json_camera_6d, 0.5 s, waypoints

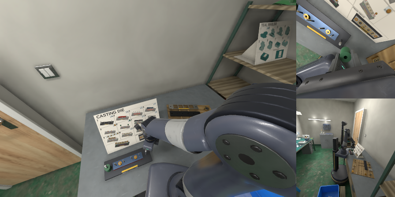R 12 276 582, 0 70 71, 29 -68 67, 33. Base. Head 9 45. Camera 765, 0 -71 -71
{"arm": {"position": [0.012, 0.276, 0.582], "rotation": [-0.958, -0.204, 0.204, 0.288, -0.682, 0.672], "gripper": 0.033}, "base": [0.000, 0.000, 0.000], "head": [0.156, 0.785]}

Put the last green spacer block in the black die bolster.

{"arm": {"position": [-0.014, 0.295, 0.588], "rotation": [-0.954, -0.214, 0.208, 0.299, -0.674, 0.676], "gripper": 0.001}, "base": [0.000, 0.000, 0.000], "head": [0.157, 0.785]}
